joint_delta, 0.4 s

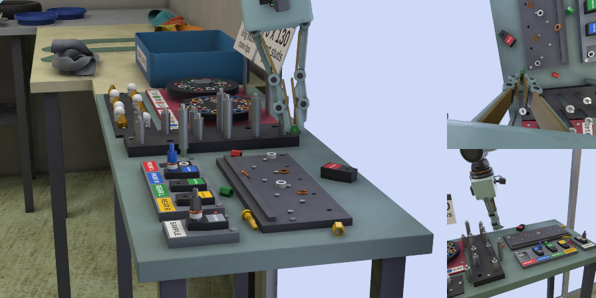R joints 35 59 55 -12 71 -13, 822 -626 870, -16 -13 -98, 28 94 -17, 7. Torso joints 18. Camera -410 -229 1208, 93 -20 -29, -21 -98 0

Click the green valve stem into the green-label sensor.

R428433628320492877493
